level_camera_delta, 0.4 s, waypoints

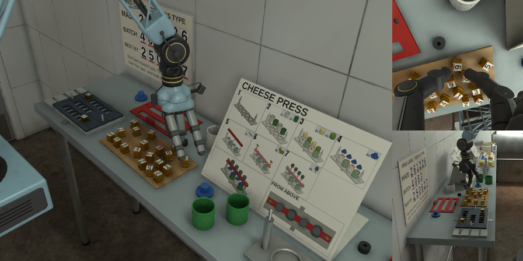R -59 664 954, 1 100 -5, 41 -5 -91, 22, tips 0 -24 175, 30 124 157, 0 22 178, -30 125 157. Camera 735, 0 56 83, 100 -1 0

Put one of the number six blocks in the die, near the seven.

R499531499500500500501t500500500m500500500r500500500
